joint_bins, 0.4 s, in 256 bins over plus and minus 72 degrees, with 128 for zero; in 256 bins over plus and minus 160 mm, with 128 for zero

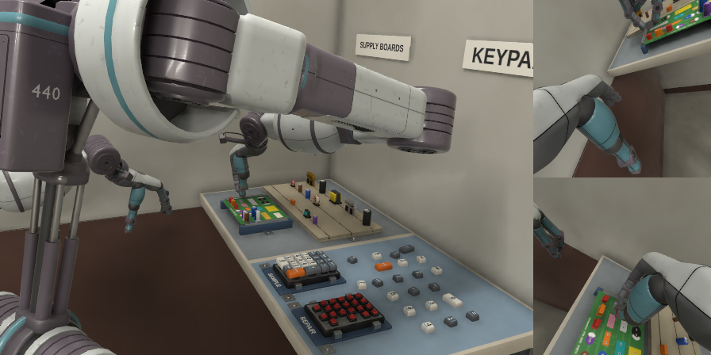R joints 87 26 -96 106 47 -51 42, 607 143 66, 0 2 -100, 64 77 1, 7, tips 22 38 153, 24 76 155, 9 55 79. L joints -14 37 6 135 20 -65 22, 425 338 -13, 5 2 -100, -100 2 -5, 119, tips 21 14 152, 30 -130 154, 6 -130 154. Torso joints 533. Base. Camera -410 -621 528, 79 52 -32, 56 -83 2

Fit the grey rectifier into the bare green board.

127 128 128 128 127 128 128 0 128 128 128 128 128 128 128 128 128 128 128 128 128 128 128 128 255 128 128 128 128 128 128 128 128 128 128 128 128 128
